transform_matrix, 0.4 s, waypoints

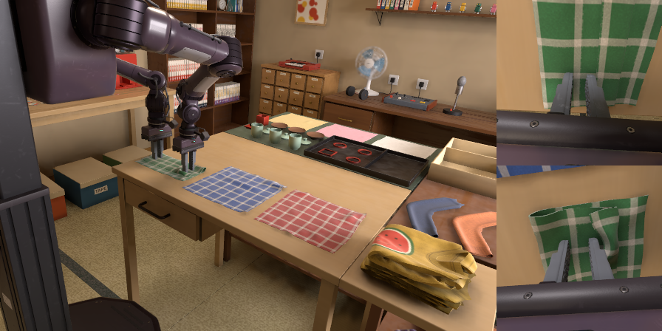R 457 -33 794, -2 0 -100, -100 4 2, 22. L 459 136 795, -2 0 -100, -100 4 2, 15. Base. Camera -414 -887 1332, 76 52 -39, 58 -81 6
right matrix: -0.039 -0.999 -0.020 0.457 -0.999 0.039 -0.004 -0.033 0.005 0.019 -1.000 0.794; gripper: 0.022
left matrix: -0.043 -0.999 -0.025 0.459 -0.999 0.043 0.000 0.136 0.001 0.025 -1.000 0.795; gripper: 0.015
base: 0.000 0.000 0.000

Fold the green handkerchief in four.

right matrix: -0.039 -0.999 -0.024 0.450 -0.999 0.039 -0.006 -0.034 0.007 0.024 -1.000 0.791; gripper: 0.038
left matrix: -0.044 -0.999 -0.021 0.453 -0.999 0.044 0.001 0.136 0.000 0.021 -1.000 0.794; gripper: 0.038
